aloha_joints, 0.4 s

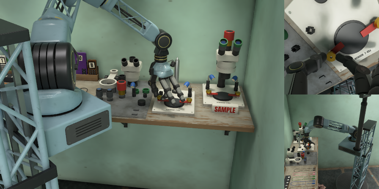R joints -53 66 -52 98 -115 -52 -116, 718 206 55, 0 0 -100, -4 -100 0, 22, tips 0 -25 176, 30 121 160, 0 20 178, -30 122 160. Torso joints 603. Base. Camera -305 -753 717, 62 66 -43, 73 -69 -1
[-0.919, 1.149, -0.908, 1.710, -2.001, -0.913, -2.023, 0.14, 0.000, -0.025, 0.176, 0.030, 0.121, 0.160, 0.000, 0.020, 0.178, -0.030, 0.122, 0.160, 0.603, 0.000, 0.000, 0.000]

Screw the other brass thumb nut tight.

[-0.968, 1.212, -0.997, 1.711, -1.912, -0.984, -1.341, 0.04, 0.000, -0.014, 0.173, 0.030, 0.109, 0.169, 0.000, 0.005, 0.173, -0.030, 0.108, 0.170, 0.604, 0.000, 0.000, 0.000]
